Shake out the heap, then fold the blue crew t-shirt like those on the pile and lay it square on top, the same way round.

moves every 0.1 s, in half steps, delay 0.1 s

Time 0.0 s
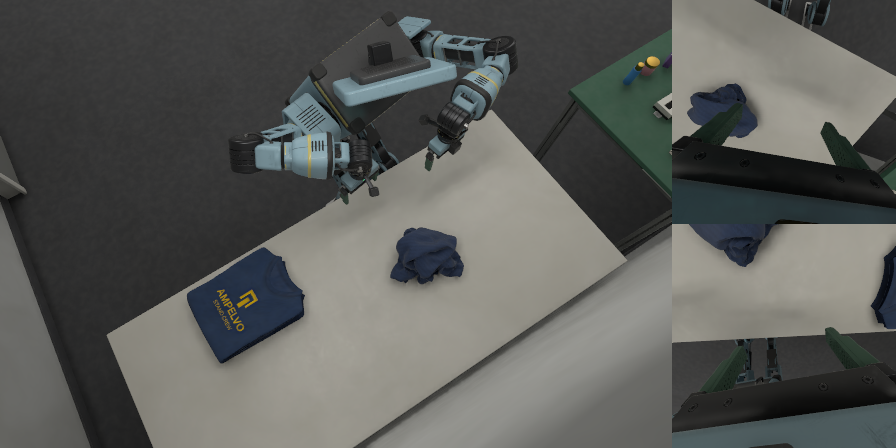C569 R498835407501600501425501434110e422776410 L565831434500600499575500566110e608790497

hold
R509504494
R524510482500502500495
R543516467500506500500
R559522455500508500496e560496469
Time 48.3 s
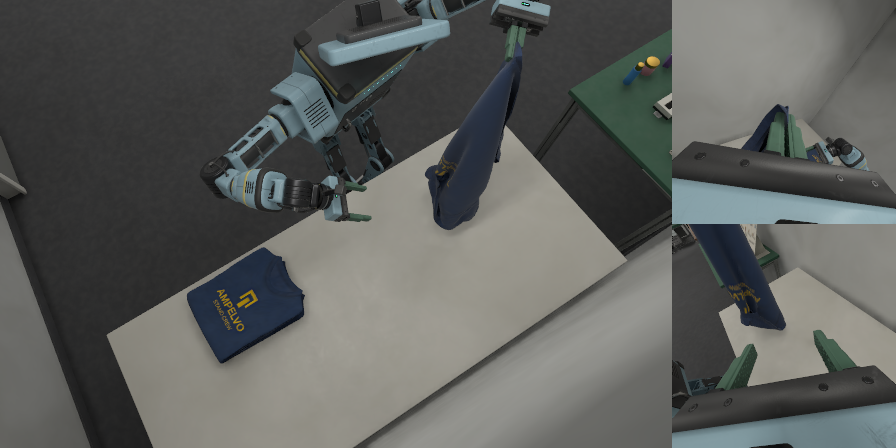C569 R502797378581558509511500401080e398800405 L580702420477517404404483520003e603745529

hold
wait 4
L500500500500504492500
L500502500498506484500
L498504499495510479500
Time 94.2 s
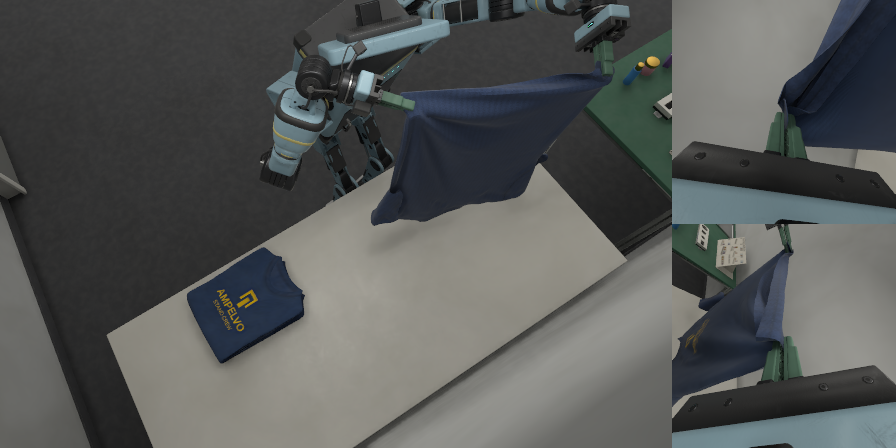C569 R531711401595528485522408468003e449767392 L633711413501521402474594520003e604755513

R518508531521486495500 L525506475493490520500
R517508529521486495500 L523508476491488521500
R518506533521484495500 L523508476490488519500
R520508532519486495500 L522508480492488518500
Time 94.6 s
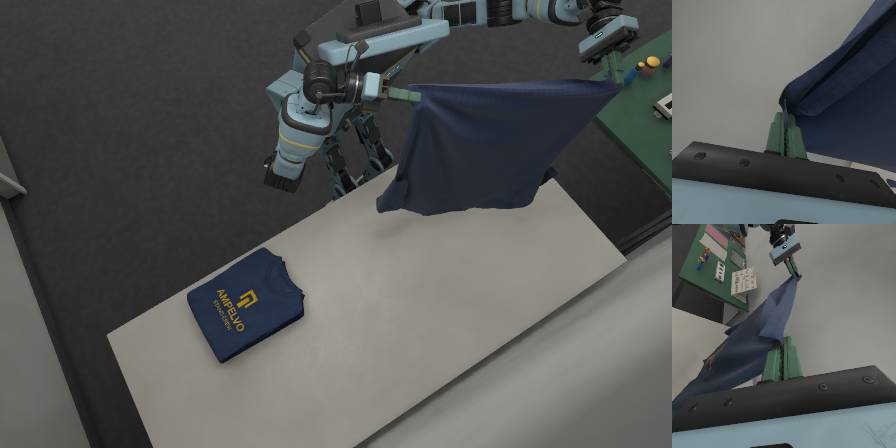C569 R535713407597525499523413455003e451769391 L638713408506515401458590511003e603757509

R518506531519486495500 L520508481493488520500
R517506529521486495500 L518508481491488521500
R517506529521486495500 L518508481490488519500
R518508531521486495500 L519508485492490518500
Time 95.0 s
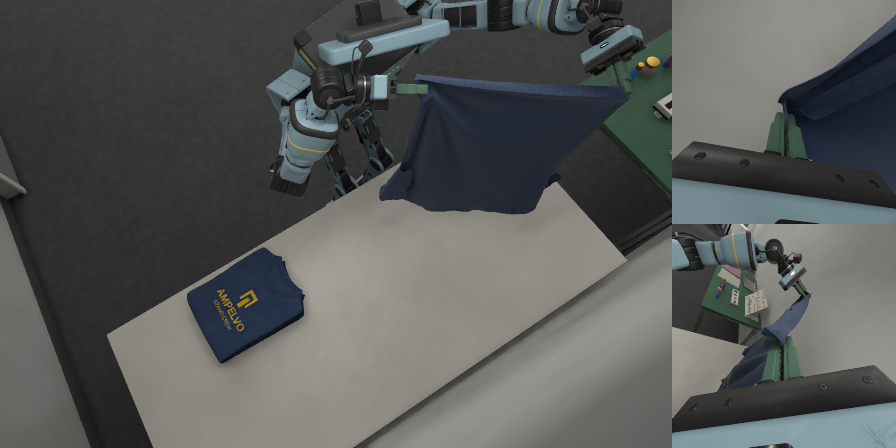C569 R539715414597521513525420445003e454773389 L643715404513510401444583501003e604759508

R518508531522486499500 L515508486490490519500
R517508529522488505500 L513510487488490519500
R519508528521490509500 L513510487488490517500
R519510528519490512500 L513506487488492517500
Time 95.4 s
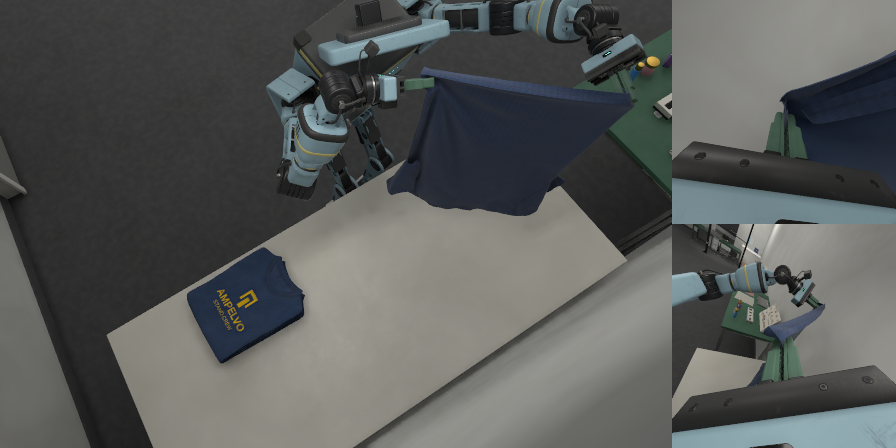C569 R543717421595521525532431435003e459774389 L646717401519505402433574490003e606762508

R517510527520490514500e515492504 L511508485486492518500
R515510527520492514500 L510510483486492518500
R515510527521492511500 L508508484485492516500
R517510527521490511500 L506508484485490516500e505500503
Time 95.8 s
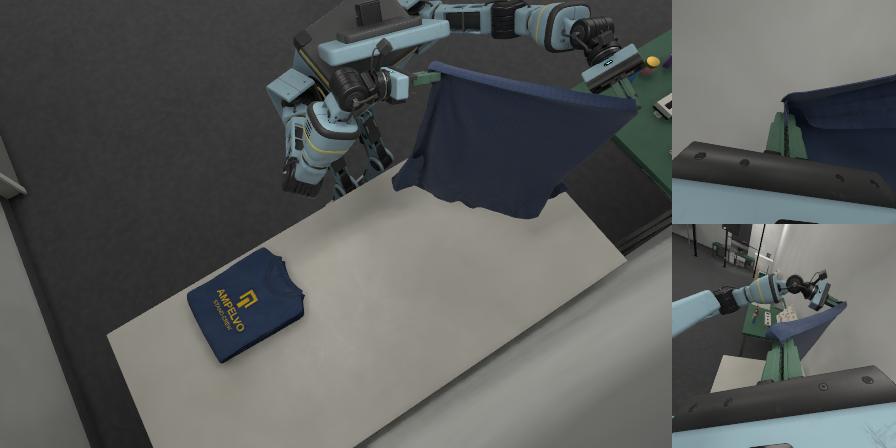C569 R547719427591525534542445428003e462773389 L648718397525497403425563479003e608765508

R517510527522490513500 L506510484488490517500
R517508527520490514500 L507508486488492517500
R517510527519490512500 L505508486486492518500
R517510527519490512500 L504512485486490518500
